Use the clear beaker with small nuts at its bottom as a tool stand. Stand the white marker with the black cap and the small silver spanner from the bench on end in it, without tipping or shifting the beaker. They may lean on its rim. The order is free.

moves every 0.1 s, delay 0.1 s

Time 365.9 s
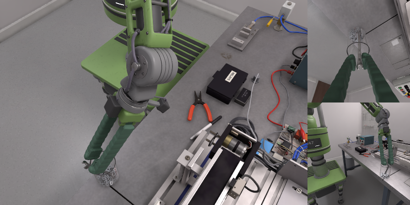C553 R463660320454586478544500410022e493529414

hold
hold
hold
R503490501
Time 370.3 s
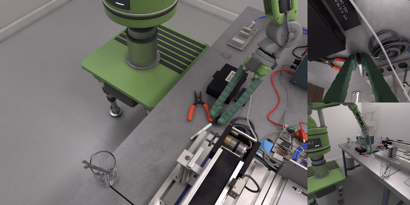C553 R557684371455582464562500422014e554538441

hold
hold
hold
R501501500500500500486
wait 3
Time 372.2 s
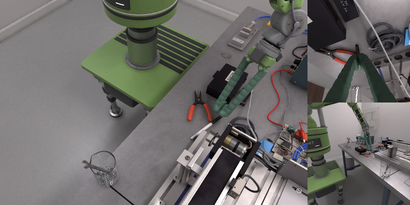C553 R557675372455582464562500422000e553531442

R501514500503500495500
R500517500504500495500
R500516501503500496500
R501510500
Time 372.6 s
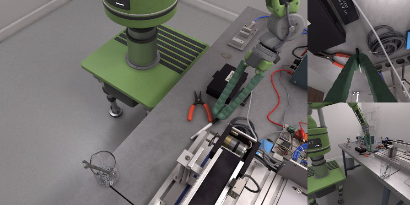C553 R557680372459585468562500422000e551532440

R500503500
hold
hold
R500500500
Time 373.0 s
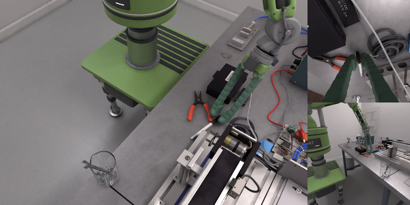C553 R558683372460586469562500422014e551533439

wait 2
R500501500
R500502500
R500504500
R500505500500499500500
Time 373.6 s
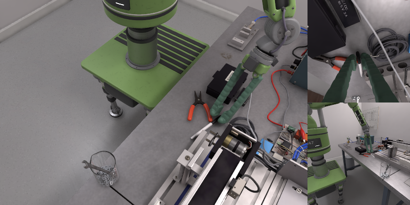C553 R557683372461586469562500422014e551534439

R500506500
R500506501
R500507501
R500500500
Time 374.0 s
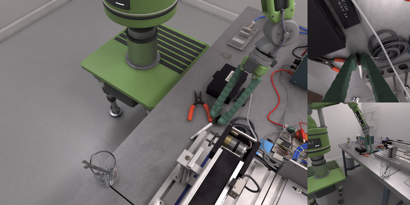C553 R558684372461586468563500422014e551535439

hold
hold
hold
hold
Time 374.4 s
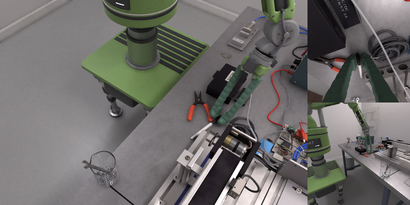C553 R558684372461586468563500422014e551535439

hold
R499501500500500500486
R499502500
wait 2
R500499500
R500496500
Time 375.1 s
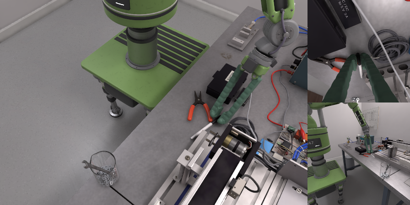C553 R557684372461586468563500422009e551534439

R500490500
R500485500
R500481500
R500482500
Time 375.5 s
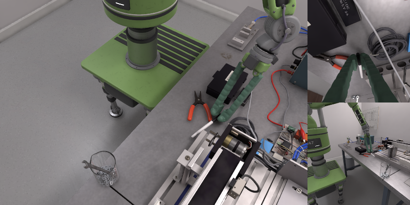C553 R557680372461586468563500422008e550529440

R500488500
hold
hold
hold
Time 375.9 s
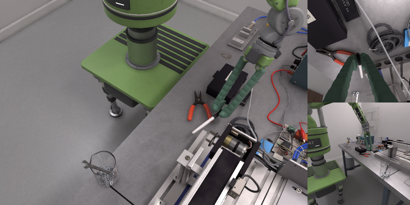C553 R557675372461586468563500422008e550527441

R496493497498502497500
R491486493495504494500
R485479489494507491500
R483475487493508489500
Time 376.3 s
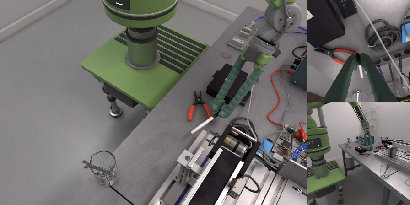C553 R556673370464587466560494420008e547523441

R481474485492509488500
R480474485492510487500
R480476485493511486500
R480478485494511486500
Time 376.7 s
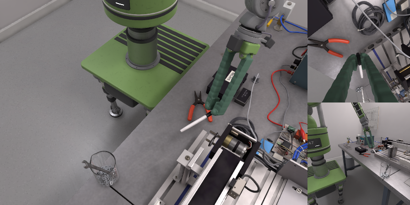C553 R548661364475588460546475415008e535508440

R479479484495511487500
R479479484495511486500
R479481484496511486500
R478483484496511486500
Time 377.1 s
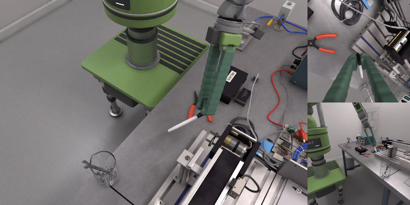C553 R539652357488589456524460412008e522498440

R478484483497511486500
R477484483497511486500
R476485483498511486500
R476486482498511485500
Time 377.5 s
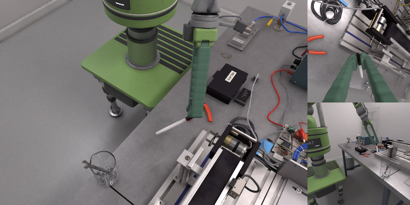C553 R528644349501588453497453412008e507491440

R476487481498511485500
R475488481498512485500
R475489480499512485500
R474489479500511485500
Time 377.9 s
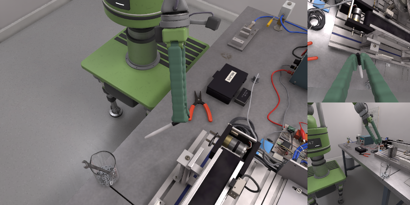C553 R518639342511586451474455415008e498490439

R473490479501510485500
R472492480502510485500
R471491477502511485500
R470491476502511485500
